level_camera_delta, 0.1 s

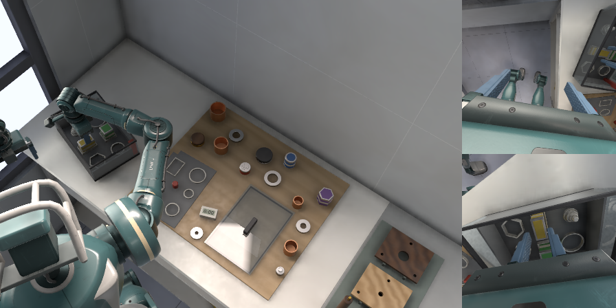R -458 1506 947, 1 100 0, -61 0 79, 34. L -600 1358 751, 0 100 0, 81 0 58, 110. Base. Camera 2386, 2 86 51, 100 -3 0

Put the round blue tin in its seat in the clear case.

R528465498499504500521 L500500500 B500500500
